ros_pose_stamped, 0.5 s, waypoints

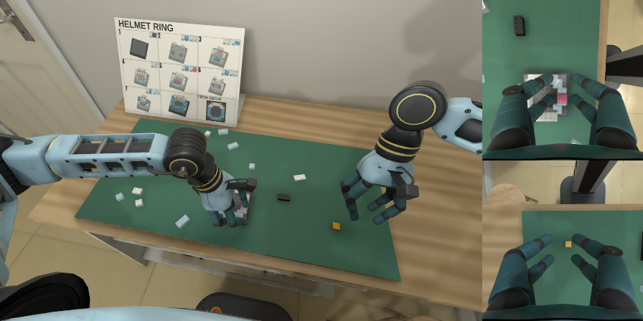R 353 -203 931, -37 1 -93, 1 100 1, 27, tips 19 -22 131, 19 21 131, -19 22 131, -19 -22 131. L 335 62 857, -1 -37 -93, -100 1 1, 27, tips 19 22 131, 19 -21 131, -19 -21 131, -19 21 131. Base. Head 10 53. Camera 126 13 1354, 59 10 -80, 17 -98 0
right_pose: {position: {x: 0.3534, y: -0.2034, z: 0.9307}, orientation: {x: -0.005, y: -0.982, z: -0.004, w: 0.189}}
right_gripper: {position: 0.0268}
right_thumb: {thumb_x: 0.0186, thumb_y: -0.0216, thumb_z: 0.1311}
right_index: {index_x: 0.0186, index_y: 0.0215, index_z: 0.1312}
right_middle: {middle_x: -0.0186, middle_y: 0.0219, middle_z: 0.1312}
right_ring: {ring_x: -0.0186, ring_y: -0.0218, ring_z: 0.1308}
left_pose: {position: {x: 0.3352, y: 0.0623, z: 0.8573}, orientation: {x: 0.692, y: -0.697, z: 0.130, w: 0.137}}
left_gripper: {position: 0.0268}
left_thumb: {thumb_x: 0.0186, thumb_y: 0.0217, thumb_z: 0.1312}
left_index: {index_x: 0.0186, index_y: -0.0213, index_z: 0.1311}
left_middle: {middle_x: -0.0186, middle_y: -0.0209, middle_z: 0.1310}
left_ring: {ring_x: -0.0186, ring_y: 0.0206, ring_z: 0.1312}
base: {forward: 0.0000, left: 0.0000, turn_left: 0.000}
head: {pan: 0.175, tilt: 0.932}

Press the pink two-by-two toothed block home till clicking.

right_pose: {position: {x: 0.3534, y: -0.2032, z: 0.9307}, orientation: {x: -0.005, y: -0.982, z: -0.005, w: 0.189}}
right_gripper: {position: 0.0269}
right_thumb: {thumb_x: 0.0186, thumb_y: -0.0220, thumb_z: 0.1313}
right_index: {index_x: 0.0186, index_y: 0.0216, index_z: 0.1312}
right_middle: {middle_x: -0.0186, middle_y: 0.0226, middle_z: 0.1312}
right_ring: {ring_x: -0.0186, ring_y: -0.0219, ring_z: 0.1307}
left_pose: {position: {x: 0.3335, y: 0.0626, z: 0.8674}, orientation: {x: 0.692, y: -0.697, z: 0.131, w: 0.137}}
left_gripper: {position: 0.0272}
left_thumb: {thumb_x: 0.0186, thumb_y: 0.0212, thumb_z: 0.1313}
left_index: {index_x: 0.0186, index_y: -0.0231, index_z: 0.1313}
left_middle: {middle_x: -0.0186, middle_y: -0.0219, middle_z: 0.1311}
left_ring: {ring_x: -0.0186, ring_y: 0.0217, ring_z: 0.1313}
base: {forward: -0.0001, left: 0.0001, turn_left: 0.000}
head: {pan: 0.177, tilt: 0.932}
